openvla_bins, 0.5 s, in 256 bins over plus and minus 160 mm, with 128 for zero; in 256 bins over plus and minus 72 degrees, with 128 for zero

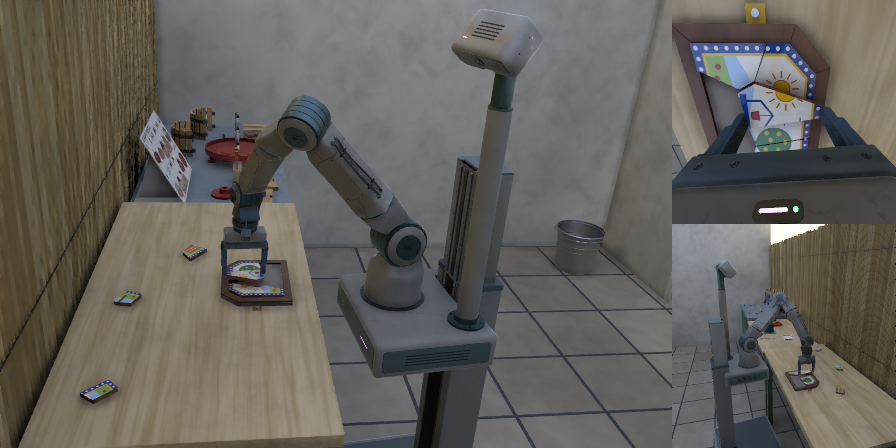R -254 125 1785, -8 92 39, -97 2 -24, 95. Base. Camera 895, 6 -92 -40

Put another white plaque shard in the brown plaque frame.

129 130 132 127 129 126 190 128 128 128
